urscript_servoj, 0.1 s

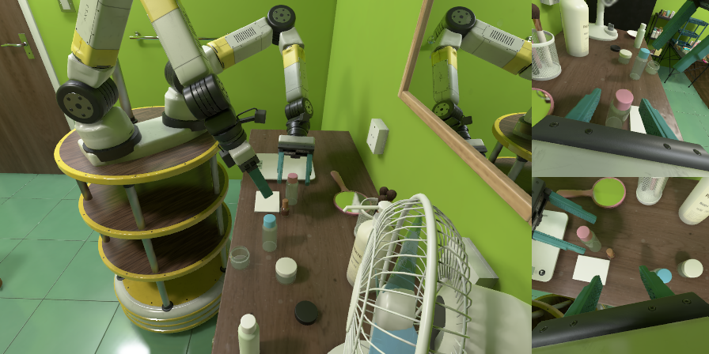R joints -45 33 -36 117 60 32 76, 567 63 138, 21 37 -90, 92 -38 6, 68. L joints 79 58 54 126 -130 -16 -144, 558 200 83, 56 -68 -47, -77 -64 1, 70. Camera 1012 -341 573, -60 57 -56, 68 73 1
servoj([-0.7894, 0.5814, -0.6237, 2.0450, 1.0452, 0.5663, 1.3284]) # right
rq_move(97) # right
servoj([1.3777, 1.0042, 0.9481, 2.2019, -2.2751, -0.2736, -2.5211]) # left
rq_move(92) # left

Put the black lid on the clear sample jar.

servoj([-0.5051, 0.5224, -0.4769, 2.1731, 1.4269, 0.5878, 0.8012]) # right
servoj([1.3108, 0.9748, 1.0338, 2.2186, -2.1770, -0.1344, -2.4559]) # left
